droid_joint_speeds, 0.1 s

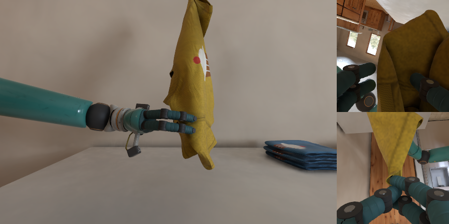R joints 132 51 -38 50 120 -102 -124, 549 -72 1321, 1 80 -60, -100 2 1, 0, tips 0 2 143, 12 5 147, -12 -5 144. L joints 96 57 -79 91 1 50 0, 480 -44 958, -27 -96 -8, 94 -24 -25, 42, tips 0 30 145, 12 -29 146, -12 -29 146. Torso joints 392. Base. Head 0 0. Camera 187 0 990, 100 0 0, 0 -100 0

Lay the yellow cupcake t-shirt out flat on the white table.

[0.00, 0.00, 0.00, 0.00, 0.00, 0.00, 0.00, 1.00, 0.000, 0.000, 0.000, 0.000, 0.000, 0.000, 0.000, 0.000, 0.000, 0.00, 0.00, 0.00, 0.00, 0.00, 0.00, 0.00, 0.73, 0.000, 0.000, 0.000, 0.000, 0.000, 0.000, 0.000, 0.000, 0.000, 0.000, 0.000, 0.000, 0.00, 0.00, 0.00]
